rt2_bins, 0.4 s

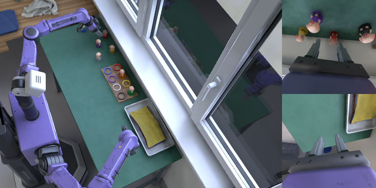R 469 -288 872, 14 2 -99, 99 10 14, 40. L 593 595 830, 55 -6 -83, 9 100 -1, 56. Base. Camera 167 -734 2410, 28 42 -86, 92 -38 11

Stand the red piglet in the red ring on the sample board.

0 128 128 128 128 128 128 147 137 139 121 128 127 127 104 128 128 128
